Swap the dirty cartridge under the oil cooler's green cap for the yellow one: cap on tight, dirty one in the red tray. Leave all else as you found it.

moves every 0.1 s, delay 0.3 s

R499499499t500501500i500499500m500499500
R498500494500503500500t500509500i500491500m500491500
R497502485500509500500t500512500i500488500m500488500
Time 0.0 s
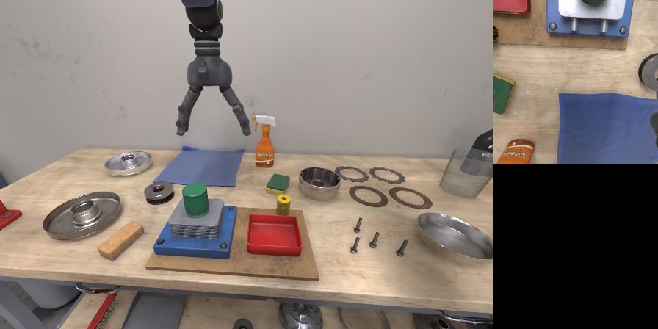C528 R479543385500600500400500508153t500408677i515590678m485590678e566448312

R496506474500516500500t500511500i500489500m500489500e512501500
R496509465500523500500t500509499i500490499m500490499e514498495
R495510458500527500500t500507500i500489500m500489500e517501499
R494511457500528500500t500506500i500489500m500489500e518507507
R494512458499527500500t500506500i500489500m500489500e517511511
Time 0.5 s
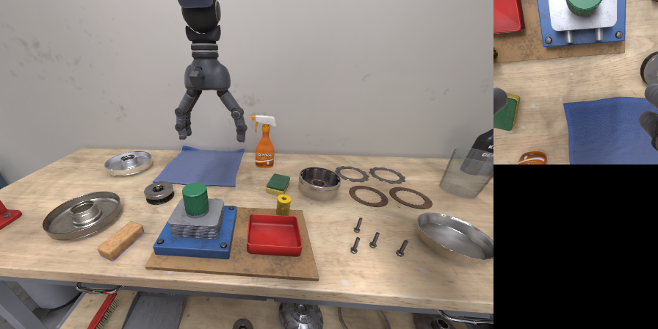C528 R478545378500600500403500525135t500421677i515577679m485577679e569448312

R495512459499527500500t500507500i500489500m500489500e515511511
R495509465499523500500t500507500i500489500m500489500
R496505474499517500500t500508500i500496500m500496500
R497503485499509500500t500508500i500496500m500496500
R498501494t500509500i500497500m500497500
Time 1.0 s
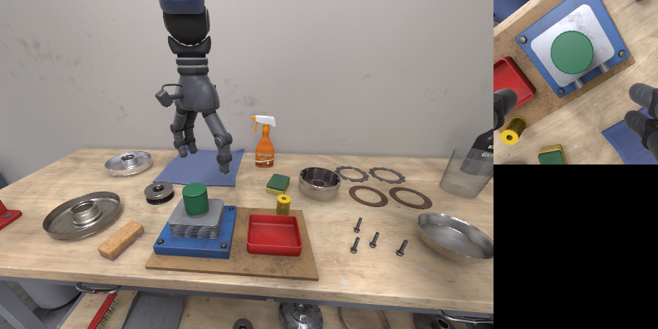C528 R476552355500600501430499571105t500432677i515559678m485559678e579451314

Rt500501500
Rt500512500i500487499m500487499
Rt500503500i500499500m500499500
Ri500499500m500499500
Ri500506500m500506500
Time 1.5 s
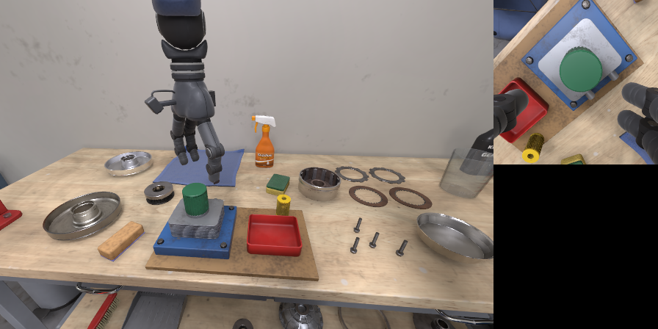C528 R475553351500600500436500577092t500440677i515555678m485555678e580452315

R498499498
R497499498
Ri500501500m500501500
hold
hold
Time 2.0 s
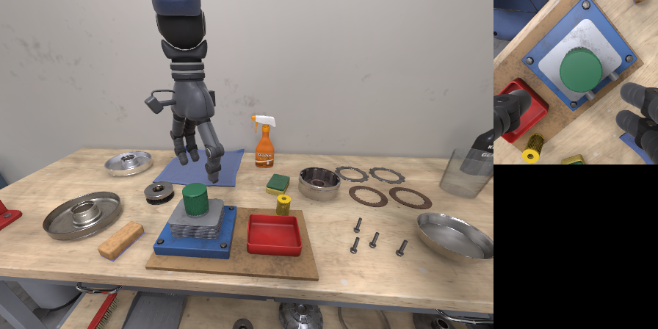C528 R475553351500600500436500577087t500444677i515554678m485554678e580453315

R496506497500501500500t500504499i500495500m500495500
R492515496500502500500
R490523496500503500500t500505500i500495500m500495500
R490527496500503500500t500505500i500495500m500495500e493513515
R493527496t500505500i500495500m500495500
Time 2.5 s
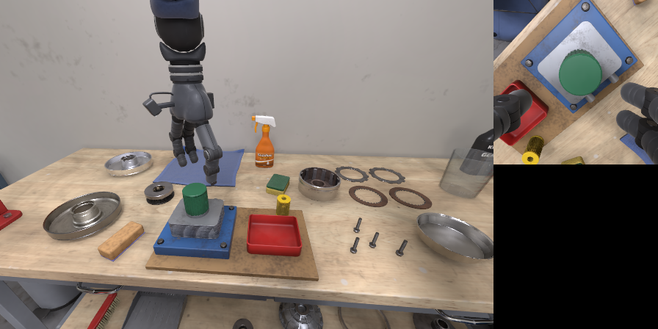C528 R474555350500600500436500577084t500446677i515553678m485553678e580453316

R496524497t500505500i500495500m500495500
R499520499t500503500i500498500m500498500
R499516499t500511499i500491499m500491499
R499510499t500506500i500493500m500493500
Rt500512500i500488500m500488500
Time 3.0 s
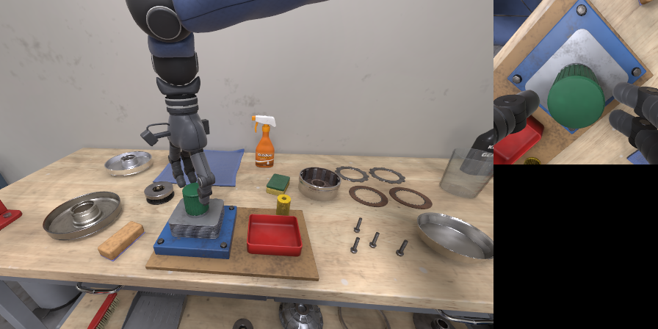C528 R471568349500600500439500579070t500453676i515546678m485546678e577459323

R499500499t500504500i500497500m500497500
Rt500516496i500490498m500490498
R498499499t500527491i500482495m500483495
Rt500532488i500477493m500478493
Rm500479494
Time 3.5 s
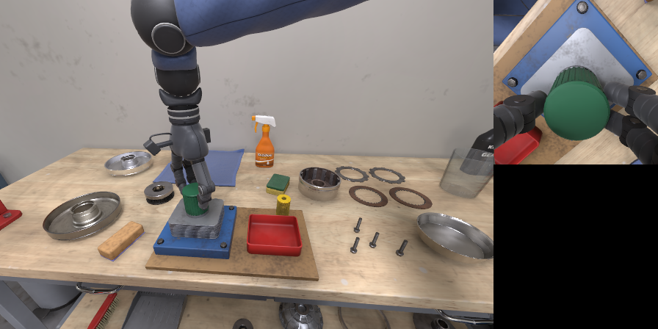C528 R471572349500600500439500579051t500462676i515536678m485535678e577462326

Rt500533488i500474493m500476494
R498498500500498500500
R498498500500485500500e497494495
R498498500500469500500
R498498499500458500500
R498498499500452500500e496489489
R498498499500449500500
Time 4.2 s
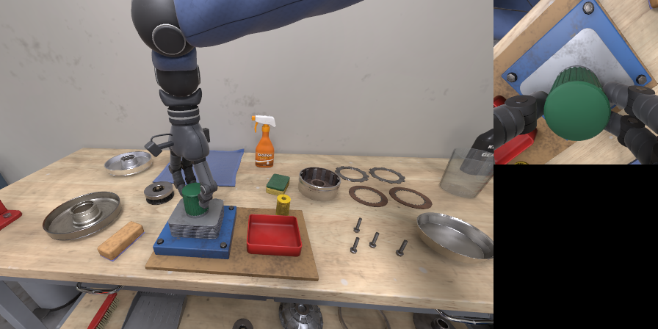C528 R471572349500600500428500570048t500464676i515535677m485533677e577461325

R498498499500449500500e494487487
R498498498500450500500t500529491i500478495m500480495
R498498498500451500500t500523494i500483496m500485496e494488487
R499498498500451499500t500518496i500487498m500489498
R499498498500450499500t500512498i500491499m500493499e493487486
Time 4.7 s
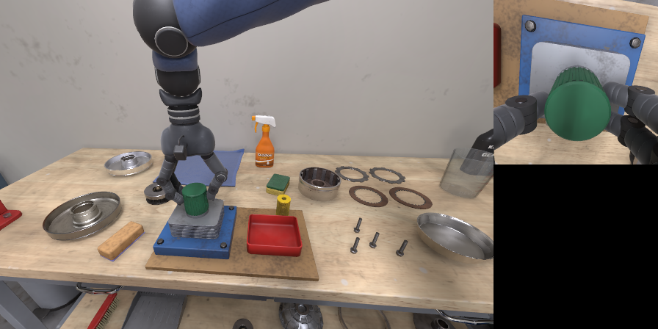C528 R471572349500600500401500489048t500464676i515535677m485533677e575455319

R499499498500449500500t500508499i500494499m500496499
R500499498500448500500t500507499i500495499m500497499e494488485
R500499498500448500500t500505499i500497499m500499499
R500499498500449500500t500504499i500497499e492488484
R501499498500449500500m500499500
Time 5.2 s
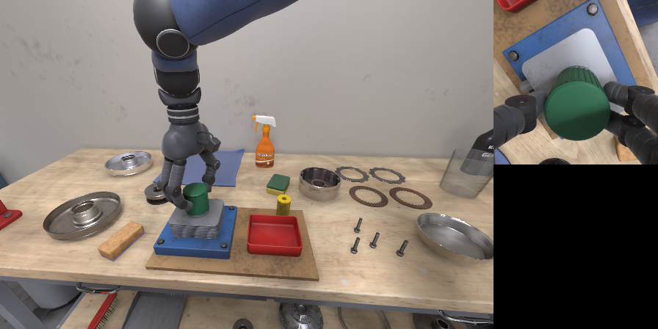C528 R470572349500600500449500414050t500463676i515536678m485534678e572449312

R501499499500448500500t500506499i500496499m500497500
R501499499500448500500t500509498i500494499m500496499e490488484
R500499499500449500500t500510498i500493499m500494499
R500499499500449500500
R501499500500448500500i500494499e489490483
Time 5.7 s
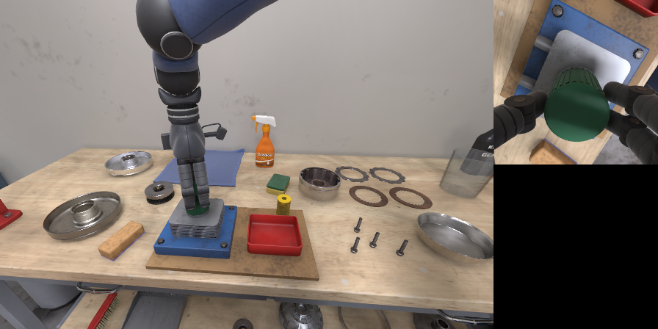C528 R470572349500600500540500409051t500462676i515536678m485535678e568442304

R501499500501449500500t500509498i500495499m500495499
R501499500501449500500t500508498m500496499
R500499500500448500500i500496499e486491483
R500499500500448500500t500508499m500497500
R500499500500449500500t500509498
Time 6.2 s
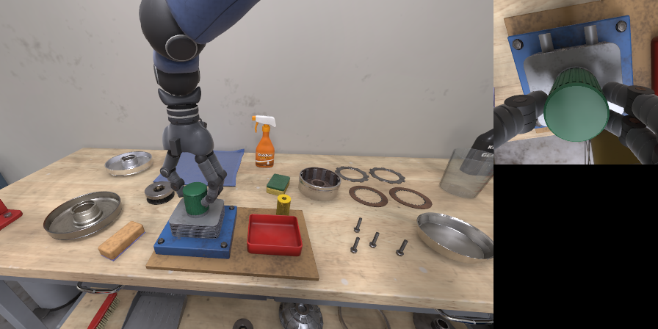C528 R471572349500600500599500489051t500462676i515535678m485535677e560435293

R500499500500449500500t500510498i500495499m500496499e483492483
R500499501500449500500m500496499
R500499501501449500500t500509498i500496499
R500499501501452500500t500506499i500498500m500498500
R500499500500461500500t500501500i500499500m500499500e499501500
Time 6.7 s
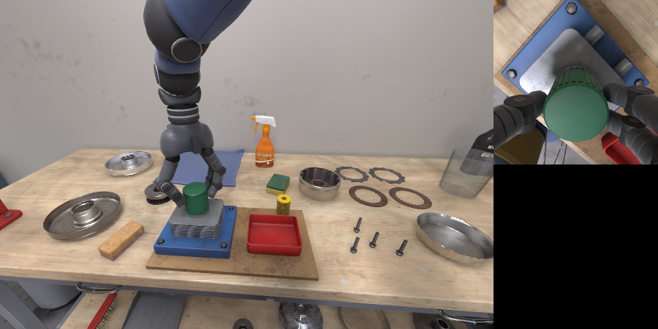C528 R471572349500600499573501568051t500462677i515535678m485534678e554431285

R500499500500474500500t500499500i500501500m500501500e510505513
R500499501500487500500t500497500i500502500m500503500e512506515
R499499500500502500500t500497500i500504500m500504500e514507518
R498500499500518500500t500496500i500506500m500507500e525515532
R498499499500532500500t500496500i500506500e530520540
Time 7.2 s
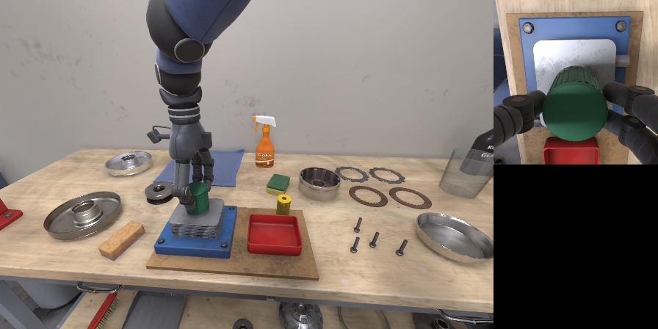C528 R471572349500600500513500599053t500459677i515536678m485535678e551430282

R500499499500543499500t500498500m500505500
R499499498500549499500
R498499497500551499500
R498499499500551500500
R499500500500551500500
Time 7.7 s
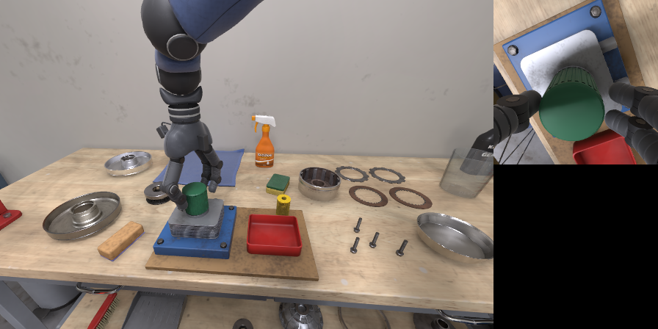C528 R471572349500600500560501580065t500455677i515542678m485542678e562437295

R499500499500551499500e507512517
R499500498500551499500
R498499498501552499500e507512516
R499499499500552500500
R499499499500551500500e507512515
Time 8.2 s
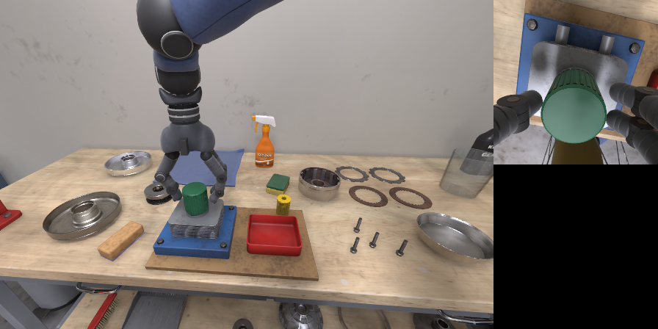C528 R471572349500600500600500498065t500455677i515542678m485543678e569443306

R499500499500551499500
R498499499500551499500
R498500499500551500500e506514515
R499500499500550500500
R499499499500549500500
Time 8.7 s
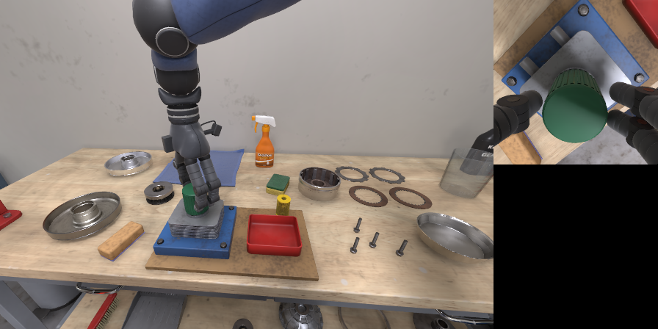C528 R471572349500600500556500417065t500455677i515542678m485543678e573450314

R499499499500547499500e503512513
R499499499500545499500e500506507
R498499499500544499500e500503504
R499499499500546500500
R499500499500548500500e503511511
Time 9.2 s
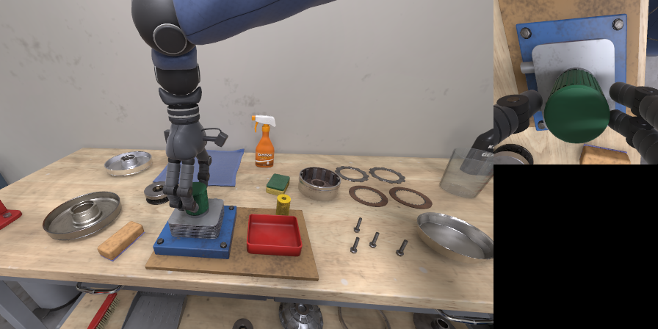C528 R471572349500600500462500408065t500455677i515542678m485543678e576457321

R499500499500549500500
R499499499500549499500
R499499499500549499500e502512511
R498500499500549500500
R498500498501545500500e501506505
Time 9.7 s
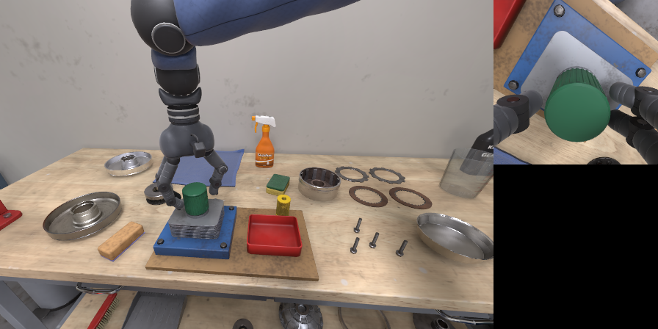C528 R471572349500600500407500462065t500455677i515542678m485543678e577461325

R499499499500536500500e498494494
R499498498500525500500t500505500i500495501m500495501
R499498499500514500500e500498498
R500500500500507500500t500505500i500495500
Rt500501500i500499500m500499500
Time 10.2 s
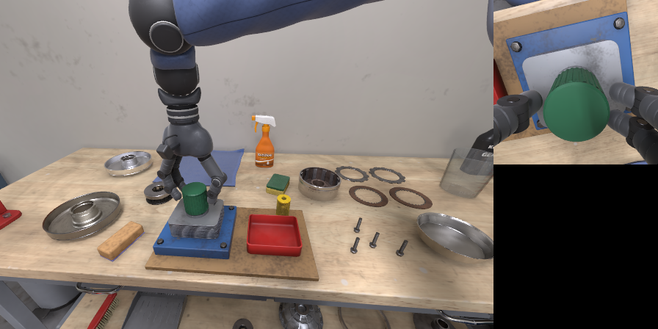C528 R471572349500600500408500538065t500455677i515542678m485543678e577463327

Rt500506499i500495499m500495499
Rt500502500i500498500m500498500
Rt500505499i500496499m500496499
R498499499500494500500t500511497i500491498m500492498
R498499499500480500500t500516496i500488497m500489497
R499499499500467500500t500513497i500490498m500491498
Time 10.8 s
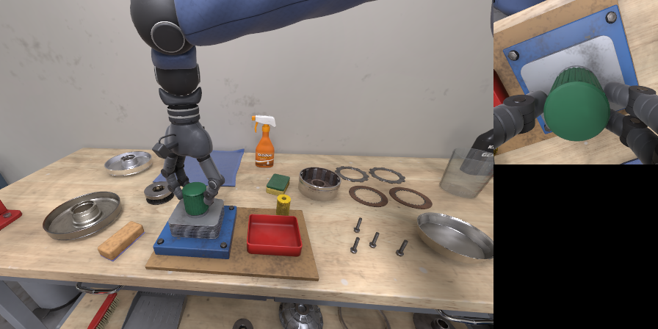C528 R471572349500600500412500547053t500461677i515537678m485536678e578463327

R499498499500457500500m500492499e496489490
R499498499500452500500t500511498i500491499m500493499
R499498498500451500500t500509498i500492499e496487488
R499498499500451500500t500508498i500493499m500495499
R499499498501451500500t500507499i500494499
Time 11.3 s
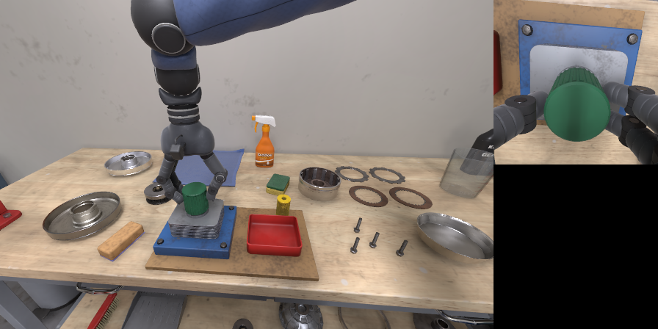C528 R471572349500600500400500496050t500463676i515536678m485535678e577460324

R499498498501450500500t500506499m500496499e495488487
R500498499500450500500i500495499
R500499499500450500500t500506499e494488486
R500499499500449500500
R500498498500449500500
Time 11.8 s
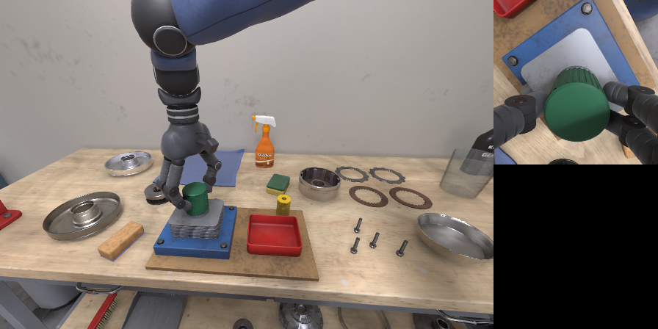C528 R470572349500600500442500419051t500463676i515536678m485535678e574454318

R500499499500449500500e493488485
R500499499500448500500t500506499m500496500
R500498499500448500500
R500499499500449500500e491488484
R500499499500449500500t500505499i500498500m500497500
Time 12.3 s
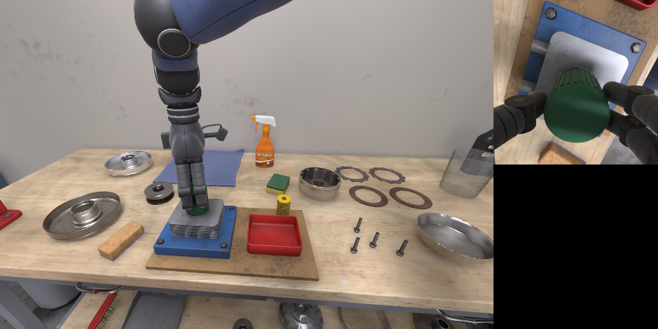C528 R471572349500600500532500405050t500462677i515535678m485535678e571447310

R500498499501449500500
R500499499500448500500t500504499i500499500m500498499e490489484
R500499499500448500500
R500499499500449500500m500499500
R500498499500449500500t500506499m500498500e488490483
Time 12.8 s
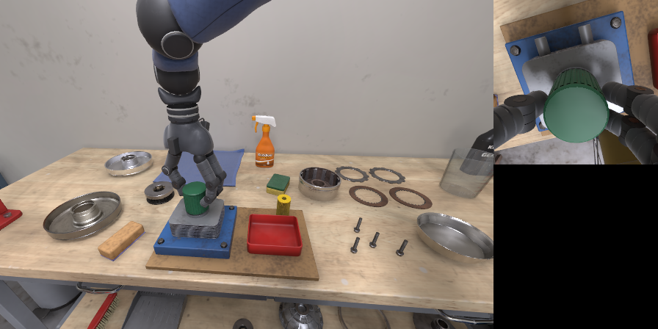C528 R471572349500600500596500471051t500462677i515535678m485535678e566440301

R500499500500449500500t500507499i500498500m500497500
R500499499500448500500m500497499
R500498499500448500500e486491482
R500499500500449500500t500505499m500498499
R500499500500457500500t500502500i500499500m500499500e494497494
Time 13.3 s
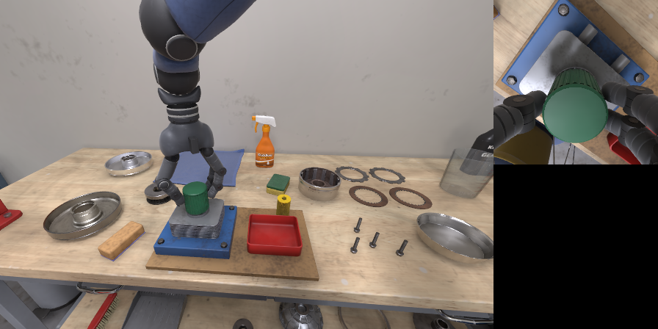C528 R471572349500600500579500561051t500461677i515534678m485535678e560435292

R500499500500468500500t500499500i500501500m500501500e507504509
R500499500500481500500t500498500i500502500m500502500e512507515
Rt500497500i500504500m500503500e510506513
R499499499500510500500t500496500i500505500m500505500
R499499498500526500500t500495500i500507500m500507500
